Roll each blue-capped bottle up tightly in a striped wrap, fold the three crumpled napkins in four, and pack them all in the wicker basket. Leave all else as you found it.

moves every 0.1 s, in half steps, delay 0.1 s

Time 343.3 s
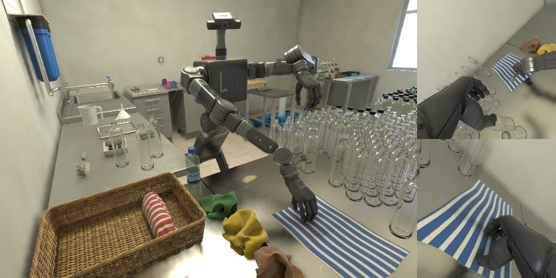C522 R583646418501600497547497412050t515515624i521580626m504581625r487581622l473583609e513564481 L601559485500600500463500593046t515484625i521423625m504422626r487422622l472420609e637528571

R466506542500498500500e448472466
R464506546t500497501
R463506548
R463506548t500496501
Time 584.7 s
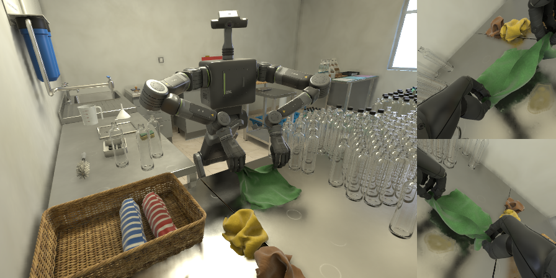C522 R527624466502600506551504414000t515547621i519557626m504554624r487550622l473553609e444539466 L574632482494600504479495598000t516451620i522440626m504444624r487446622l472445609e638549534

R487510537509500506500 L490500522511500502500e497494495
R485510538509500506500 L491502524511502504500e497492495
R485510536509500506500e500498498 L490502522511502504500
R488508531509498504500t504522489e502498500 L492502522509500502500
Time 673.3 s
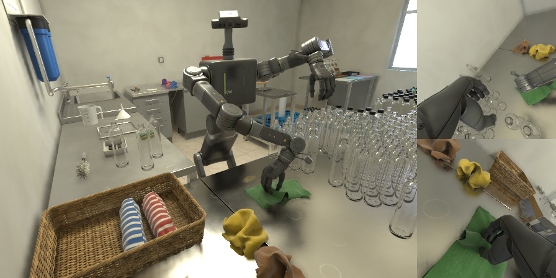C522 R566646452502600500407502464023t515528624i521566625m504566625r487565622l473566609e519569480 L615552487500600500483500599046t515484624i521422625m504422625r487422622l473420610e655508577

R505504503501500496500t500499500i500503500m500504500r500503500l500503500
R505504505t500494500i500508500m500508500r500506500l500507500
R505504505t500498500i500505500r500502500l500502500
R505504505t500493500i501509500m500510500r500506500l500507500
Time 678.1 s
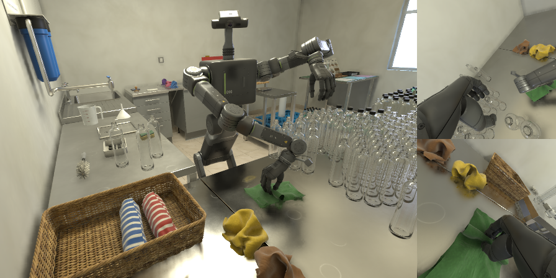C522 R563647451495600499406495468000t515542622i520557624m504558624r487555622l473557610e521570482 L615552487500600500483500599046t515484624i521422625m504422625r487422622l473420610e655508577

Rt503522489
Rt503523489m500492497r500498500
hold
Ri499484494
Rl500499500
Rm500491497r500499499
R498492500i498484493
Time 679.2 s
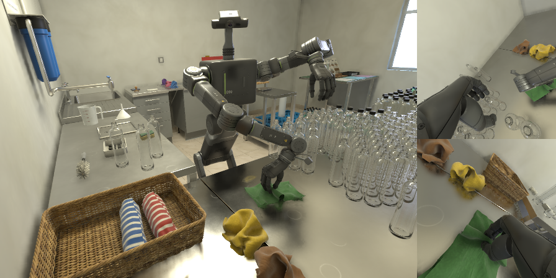C522 R563644451495600499405495468000t516542622i521557625m503557625r487552622l473554610e519569480 L615552487500600500483500599046t515484624i521422625m504422625r487422622l473420610e655508577

R498456500502496498500t502525488
R498452500501494496500e483472475
R496454499501494496500
R493454497502494498500m501491496
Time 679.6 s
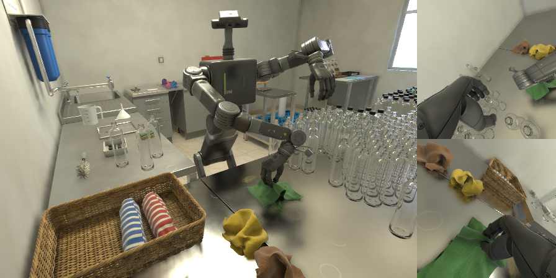C522 R563636451497600499407497465000t517542622i524556625m504557625r487551622l473553610e515565475 L615552487500600500483500599046t515484624i521422625m504422625r487422622l473420610e655508577

R491456496502492498500r500499500
R489456496502492498500
R489454494502492498500
R489454494502492498500
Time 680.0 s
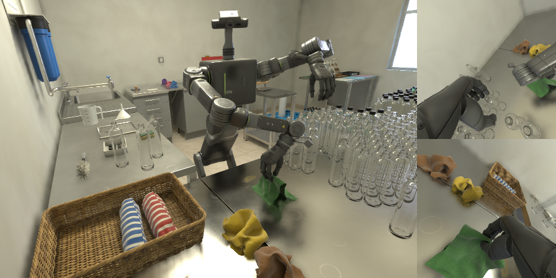C522 R562627450499600499408499460000t517542623i524556625m504557625r487551622l473553610e510560471 L615552487500600500483500599046t515484624i521422625m504422625r487422622l473420610e655508577

R489456494502492498500e484464481
R484456493500492500500e486452480
R484456491500492500500e488450482
R482458491500492500500i496483493e484448483
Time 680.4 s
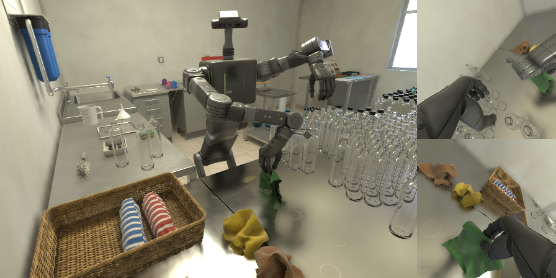C522 R560618449500600500411500455000t517542623i524556625m504557625r487550622l473553610e506553467 L615552487500600500483500599046t515484624i521422625m504422625r487422622l473420610e655508577

R480460492500494500500e485448485
R478462490500494500500l500499500e485450487
R482466491502494500500e486462491
R484476493502494502500
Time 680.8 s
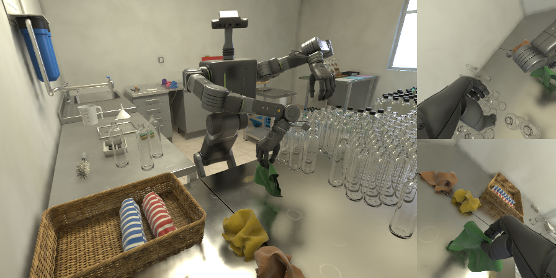C522 R556610447500600499413500450000t516543623i520557626m504556625r487550622l473553610e503543464 L615552487500600500483500599046t515484624i521422625m504422625r487422622l473420610e655508577

R487482496
R491490498500498500500
hold
hold
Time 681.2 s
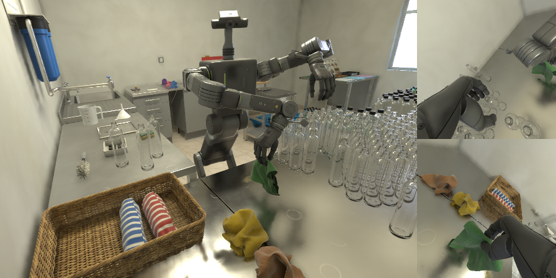C522 R554607445500600500415500448000t516543623i520557626m504556625r487550622l473552610e500540463 L615552487500600500483500599046t515484624i521422625m504422625r487422622l473420610e655508577

hold
hold
hold
hold
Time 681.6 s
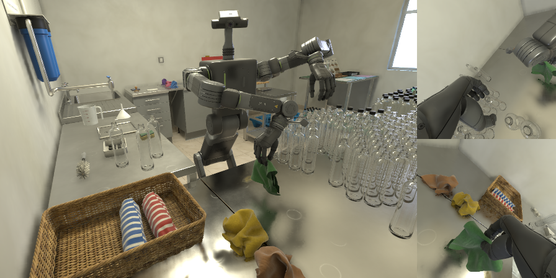C522 R554607445500600500415500448000t516543623i520557626m504556625r487550622l473552610e500540463 L615552487500600500483500599046t515484624i521422625m504422625r487422622l473420610e655508577

hold
hold
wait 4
B503500506
B509499521
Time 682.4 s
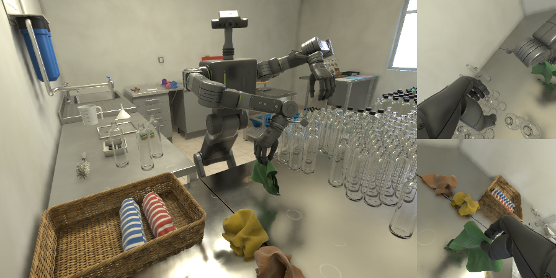C522 R554607445500600500415500448000t516543623i520557626m504556625r487550622l473552610e500540463 L615552487500600500483500599046t515484624i521422625m504422625r487422622l473420610e655508577

B516498539
B521497550
B522498551
B518498540
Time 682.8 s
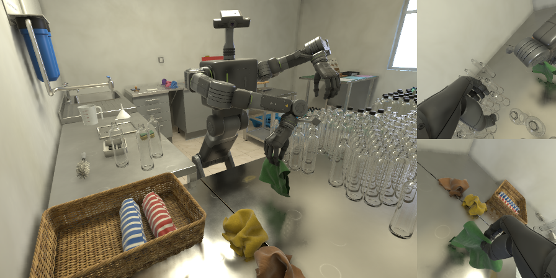C522 R567607443500600500420500440000t516543623i520557626m504556625r487550622l473552610e512540455 L623552491500600500474500597046t515484624i521422625m504422625r487422622l473420610e656508584

B509499522
hold
hold
hold
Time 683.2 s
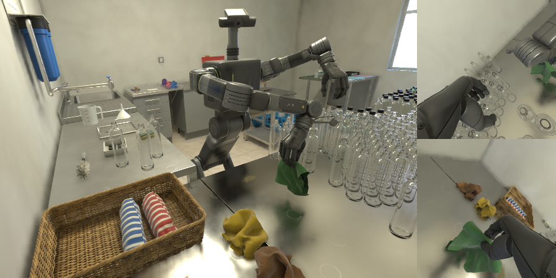C522 R579607442500600501425500434000t516543623i520557626m504556625r487550622l473552610e523540450 L632552493499600500466499594046t515484624i521422625m504422625r487422622l473420610e656508590

hold
R501502496500500500500
hold
hold
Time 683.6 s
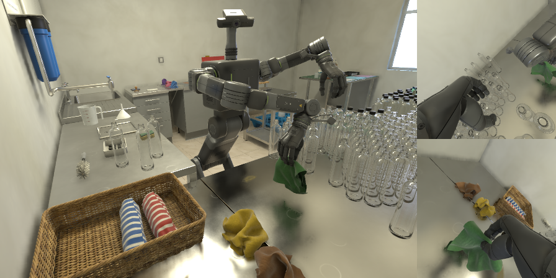C522 R578607442500600500425500434000t516543623i520557626m504556625r487550622l473552610e523540450 L631552494500600500467500594046t515484624i521422625m504422625r487422622l473420610e656508589

hold
hold
hold
hold
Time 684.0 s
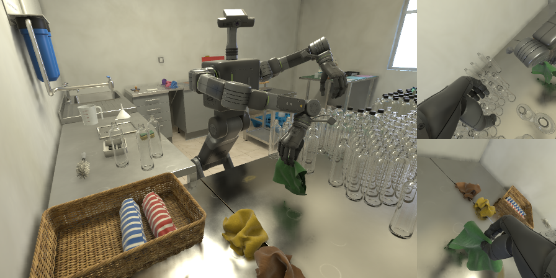C522 R578607442500600500425500434000t516543623i520557626m504556625r487550622l473552610e522540450 L631552494500600500467500594046t515484624i521422625m504422625r487422622l473420610e656508589

R488492492500496500500e489484494
R474486483498492500500e477464488
R457476470498488500500e464442483
R445470462498486500500e453440481
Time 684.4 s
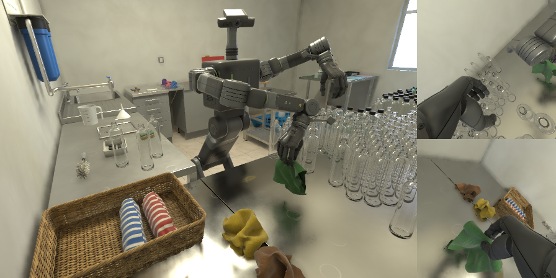C522 R577606441500600500427500432000t516543623i520557626m504556625r487550622l473552610e521537449 L631552494500600500467500594046t515484624i521422625m504422625r487422622l473420610e656508589

R436464456498484502500
R429464451496482503500
R425464450496484503500
R423464450495486505500
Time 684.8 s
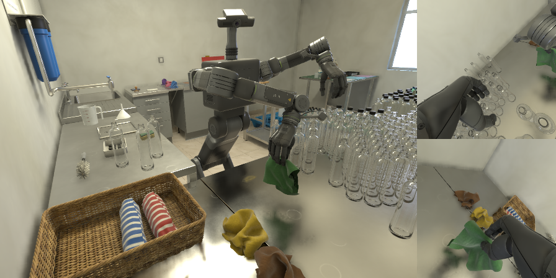C522 R565600432499600498435498424000t516543623i520557626m504556625r487550622l473552610e508527445 L631552494500600500467500594046t515484624i521422625m504422625r487422622l473420610e656508589

R421466453495488505500e421470492
R422468457495490505500e420472496
R420470459495492505500e420474500
R417472462495496505500
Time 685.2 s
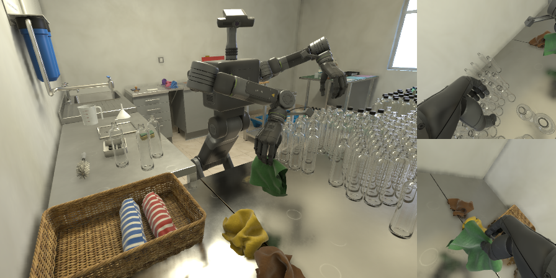C522 R549593422496600494442493419000t517543623i520557626m504556625r487550622l473552610e491521442 L631552494500600500467500594046t515484624i521422625m504422625r487422622l473420610e656508589

R415474464493498506500
R414474466493500506500
R414474468491502506500
R412474469491506506500i500481492e432490516
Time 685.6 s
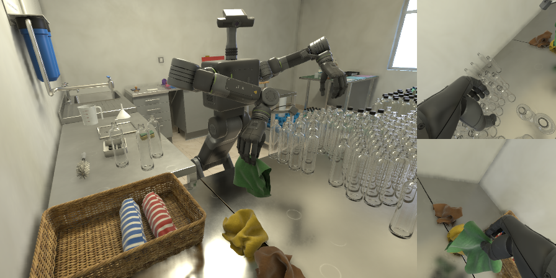C522 R533588414493599490444488418000t517543622i520557626m504556625r487550622l473552610e475519443 L631552494500600500467500594046t515484624i521422625m504422625r487422622l473420610e656508589

R414476470489508508500e432500516
R416476468489508508500
R414478468489508508500
R412478469489508508500
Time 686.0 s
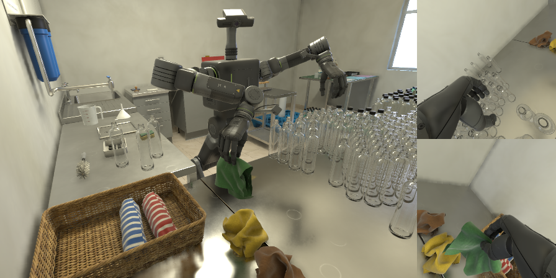C522 R515583407488598484441480422000t517543623i521557626m504556625r487550622l473552610e461519447 L631552494500600500467500594046t515484624i521422625m504422625r487422622l473420610e656508589

R412480469487510509500
R414482468488510511500
R414484468488512511500e452506524
R414484468488512511500e452504526
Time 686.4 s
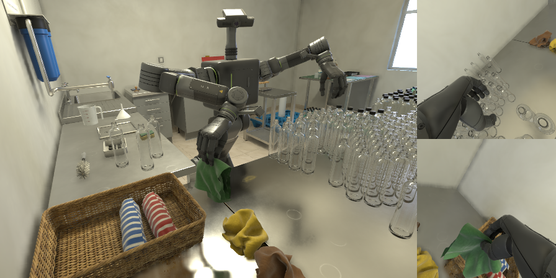C522 R497580400481596478438471427000t517543623i521557626m504556625r487550622l473552610e449521451 L630552494500600500467500594046t515484624i521422625m504422625r487422622l473420610e656508589

R414488468488512511500e454510526
R414490468490510510500e454522526
R414496466490510510500e456530525
R414498468490510510500e462526524
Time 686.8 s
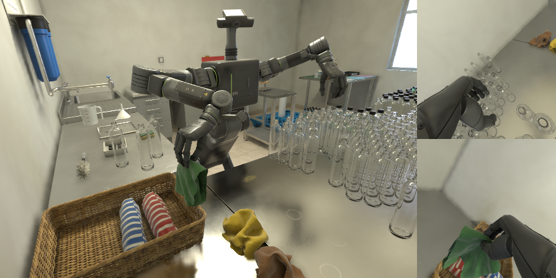C522 R480577393473592472435461435000t517543623i521557626m504556625r487550622l473552610e440524456 L630552494500600500467500594046t515484624i521422625m504422625r487422622l473420610e656508589

R412500471490510510500t502525488e462526526
R411496471490510512500
R411498473490508512500
R411498475490508512500
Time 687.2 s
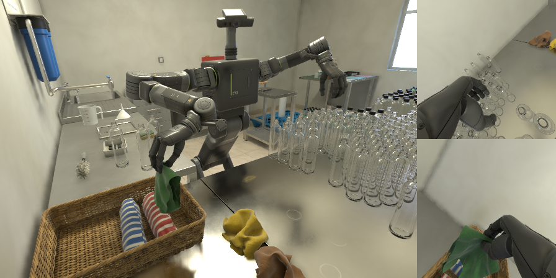C522 R461577387464588469434453442000t517543623i521557626m504557625r487550622l473552610e433529461 L630552494500600500467500594046t515484624i521422625m504422625r487422622l473420610e656508589

R410500479490510512500
R410500479490510512500r500499500
R412498479488510513500
R412498481488510513500
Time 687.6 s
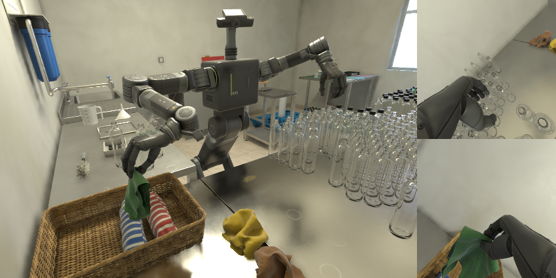C522 R443577381455583466435444449000t517543623i521557626m504557626r487550622l473552610e428532466 L630552494500600500467500594046t515484624i521422625m504422625r487422622l473420610e656508589

R417498484490508512500
R428498486492508510500
R443498489493506507500
R460496492495504507500
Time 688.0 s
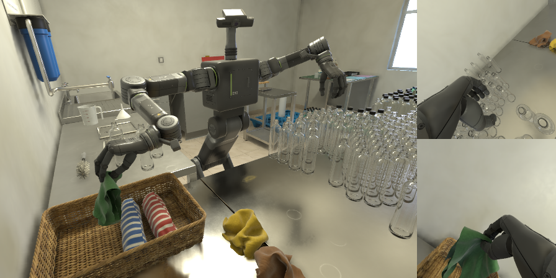C522 R425578378447577464436436457000t517543623i521557626m504557626r487549622l473552610e425534469 L630552494500600500467500594046t515484624i521422625m504422625r487422622l473420610e656508589

R479496496
R494496499498502502500
R500498502
hold
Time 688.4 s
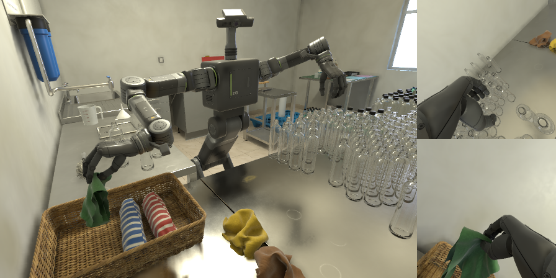C522 R420577376444574464438433460000t517543623i521558626m504557626r487549622l473552610e424534469 L630552494500600500467500594046t515484624i521422625m504422625r487422622l473420610e656508589

hold
hold
hold
R505496503
